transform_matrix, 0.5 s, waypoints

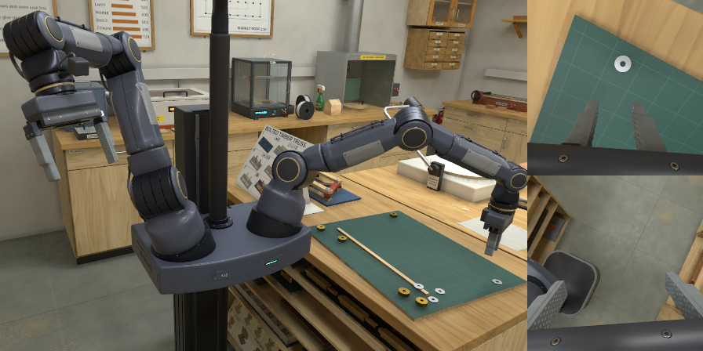R 256 -389 440, 35 20 -91, 50 -86 0, 110. L 431 652 104, -1 0 -100, 27 -96 0, 36. Base. Camera 998 -489 675, -80 50 -33, 52 86 4
right matrix: 0.789 0.504 0.352 0.256 0.461 -0.864 0.204 -0.389 0.407 0.002 -0.914 0.440; gripper: 0.110
left matrix: 0.963 0.268 -0.010 0.431 0.268 -0.963 0.001 0.652 -0.009 -0.003 -1.000 0.104; gripper: 0.036
base: 0.000 0.000 0.000

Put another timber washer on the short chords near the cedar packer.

right matrix: 0.789 0.504 0.352 0.256 0.461 -0.864 0.203 -0.389 0.406 0.002 -0.914 0.440
left matrix: 0.963 0.269 0.002 0.469 0.269 -0.963 0.001 0.656 0.002 -0.001 -1.000 0.103
